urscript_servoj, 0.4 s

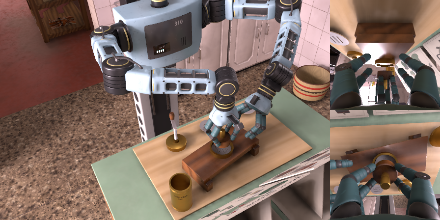R joints 98 15 -99 77 -81 85 -27, 515 -28 135, 0 0 -100, -3 -100 0, 38, tips 19 -26 131, 19 28 131, -19 28 131, -19 -27 131. L joints 99 49 -115 102 -52 35 38, 498 66 105, 12 -70 -71, 99 17 0, 59, tips 19 37 131, 19 -38 131, -19 -37 131, -19 38 131. Torso joints 705. Base. Camera 1071 -458 882, -69 29 -66, 46 89 -8
servoj([1.7142, 0.2648, -1.7264, 1.3479, -1.4132, 1.4852, -0.4715]) # right
rq_move(169) # right
set_thumb([0.019, -0.026, 0.131]) # right
set_index([0.019, 0.028, 0.131]) # right
set_middle([-0.019, 0.028, 0.131]) # right
set_ring([-0.019, -0.027, 0.131]) # right
servoj([1.7251, 0.8553, -2.0108, 1.7836, -0.9055, 0.6137, 0.6589]) # left
rq_move(121) # left
set_thumb([0.019, 0.037, 0.131]) # left
set_index([0.019, -0.038, 0.131]) # left
set_middle([-0.019, -0.037, 0.131]) # left
set_ring([-0.019, 0.038, 0.131]) # left
set_torso([0.705])
set_base([0.000, 0.000, 0.0000])

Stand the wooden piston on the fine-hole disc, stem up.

servoj([1.6940, 0.2671, -1.7394, 1.3526, -1.4283, 1.4628, -0.4692]) # right
rq_move(202) # right
set_thumb([0.019, -0.016, 0.128]) # right
set_index([0.019, 0.011, 0.126]) # right
set_middle([-0.019, 0.011, 0.126]) # right
set_ring([-0.019, -0.011, 0.126]) # right
servoj([1.7264, 0.8547, -2.0115, 1.7852, -0.9067, 0.6126, 0.6615]) # left
set_thumb([0.019, 0.038, 0.131]) # left
set_index([0.019, -0.037, 0.131]) # left
set_ring([-0.019, 0.037, 0.131]) # left
set_base([0.000, 0.000, -0.0002])
